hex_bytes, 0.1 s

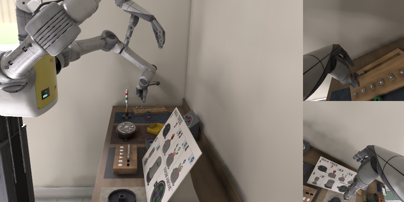R -27 110 998, 0 100 0, 100 0 -6, 104, tips 9 -10 133, 25 112 135, 7 113 135, -11 113 131. L -48 590 1825, -3 99 10, 30 10 -95, 10, tips 17 -32 122, 18 -69 124, 7 -47 80, -11 -44 71. Base. Camera 1468, 1 31 95, 100 -2 0

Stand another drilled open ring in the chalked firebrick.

8008008008008008000008008008008008008008008008008008008008027EC8638057FF7EFE5E800800800800800800800800800800800800800800800
